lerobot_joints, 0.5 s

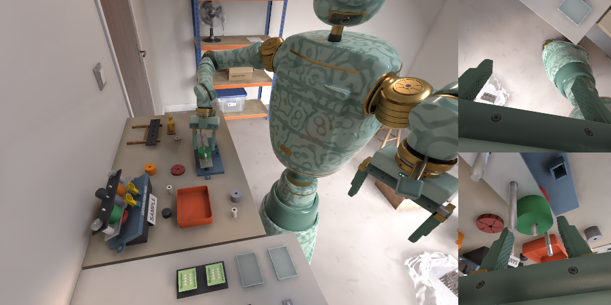R joints 62 65 -76 128 86 -71 -151, 397 -200 987, 26 36 -90, -80 59 0, 60. L joints 72 87 -44 130 159 -140 99, 301 379 1176, 0 0 -100, 0 -100 0, 110. Torso joints 399. Base. Camera 695 433 1528, -43 -65 -63, -84 54 2
{"right_j1.pos": 62.5, "right_j2.pos": 65.5, "right_j3.pos": -75.9, "right_j4.pos": 128.3, "right_j5.pos": 85.8, "right_j6.pos": -70.6, "right_j7.pos": -150.9, "right_grip.pos": 55, "left_j1.pos": 72.0, "left_j2.pos": 86.7, "left_j3.pos": -44.0, "left_j4.pos": 130.1, "left_j5.pos": 158.5, "left_j6.pos": -139.7, "left_j7.pos": 99.2, "left_grip.pos": 100, "t1.pos": 399.4, "forward.pos": 0.0, "left.pos": 0.0, "turn_left.pos": 0.0}

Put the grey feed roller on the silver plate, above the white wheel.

{"right_j1.pos": 81.4, "right_j2.pos": 46.3, "right_j3.pos": -82.6, "right_j4.pos": 123.5, "right_j5.pos": 107.4, "right_j6.pos": -97.6, "right_j7.pos": -132.5, "right_grip.pos": 55, "left_j1.pos": 72.0, "left_j2.pos": 86.7, "left_j3.pos": -44.0, "left_j4.pos": 130.1, "left_j5.pos": 158.5, "left_j6.pos": -139.6, "left_j7.pos": 99.1, "left_grip.pos": 100, "t1.pos": 399.5, "forward.pos": 0.0, "left.pos": 0.0, "turn_left.pos": 0.0}
